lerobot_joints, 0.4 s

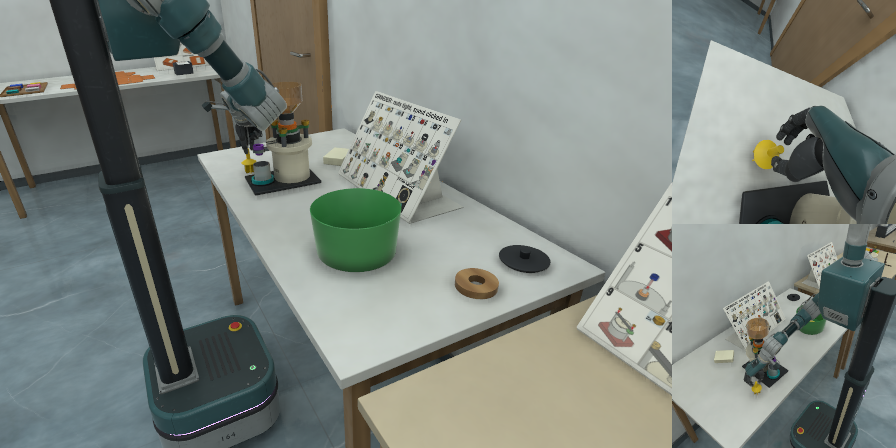R joints 35 -6 -93 80 15 -55 37, 306 303 828, 0 -2 -100, 49 87 -2, 26, tips 15 27 124, 24 67 125, 6 68 125, -10 40 66, -21 39 59. Torso joints 844. Base. Camera -53 -1187 1333, 37 80 -48, 90 -44 -4
{"j1.pos": 35.5, "j2.pos": -6.1, "j3.pos": -92.9, "j4.pos": 79.8, "j5.pos": 14.8, "j6.pos": -54.6, "j7.pos": 36.6, "grip.pos": 27, "thumb_x.pos": 15.1, "thumb_y.pos": 26.8, "thumb_z.pos": 124.1, "index_x.pos": 23.7, "index_y.pos": 67.3, "index_z.pos": 125.2, "middle_x.pos": 6.2, "middle_y.pos": 67.8, "middle_z.pos": 125.3, "ring_x.pos": -10.1, "ring_y.pos": 40.0, "ring_z.pos": 65.7, "little_x.pos": -21.0, "little_y.pos": 38.9, "little_z.pos": 59.5, "t1.pos": 843.8, "forward.pos": 0.0, "left.pos": 0.0, "turn_left.pos": 0.0}

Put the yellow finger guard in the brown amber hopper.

{"j1.pos": 35.1, "j2.pos": -6.2, "j3.pos": -93.0, "j4.pos": 78.6, "j5.pos": 14.4, "j6.pos": -53.5, "j7.pos": 36.5, "grip.pos": 15, "thumb_x.pos": 15.1, "thumb_y.pos": 30.9, "thumb_z.pos": 124.1, "index_x.pos": 23.7, "index_y.pos": 59.7, "index_z.pos": 125.3, "middle_x.pos": 6.2, "middle_y.pos": 59.5, "middle_z.pos": 125.3, "ring_x.pos": -10.2, "ring_y.pos": 40.2, "ring_z.pos": 65.3, "little_x.pos": -21.1, "little_y.pos": 39.5, "little_z.pos": 59.3, "t1.pos": 843.8, "forward.pos": -0.2, "left.pos": 0.0, "turn_left.pos": 0.0}
